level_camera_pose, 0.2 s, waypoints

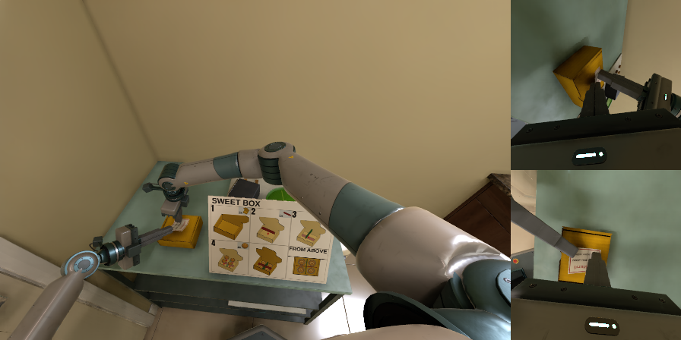R -315 684 424, -20 98 2, 9 -1 100, 0. L -333 672 368, 55 48 68, 4 -83 56, 0. Base. Camera 756, 0 69 72, 100 0 0
R421671356480598502509499600000 L417668342555548568504417556000 B500500500

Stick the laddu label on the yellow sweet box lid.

R421672356480598503510499600000 L417668342556548568504417556011
